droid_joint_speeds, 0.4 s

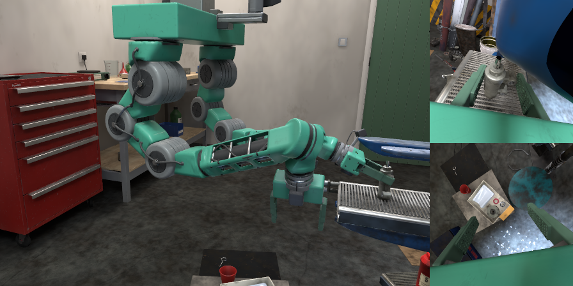R joints 12 -43 89 65 138 151 23, 387 -238 425, 0 34 -94, 100 0 0, 104. L joints -31 -24 75 52 124 53 -150, 617 -3 489, 93 0 -37, -1 -100 0, 59. Torso joints 53. Base. Camera 452 -1038 830, -33 91 -26, 94 34 1

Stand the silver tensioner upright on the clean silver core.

[0.00, 0.00, 0.00, 0.00, 0.00, 0.00, 0.00, 0.00, 0.00, 0.01, 0.01, -0.01, 0.00, 0.01, -0.02, 0.05, 0.000, 0.000, 0.000, 0.000]
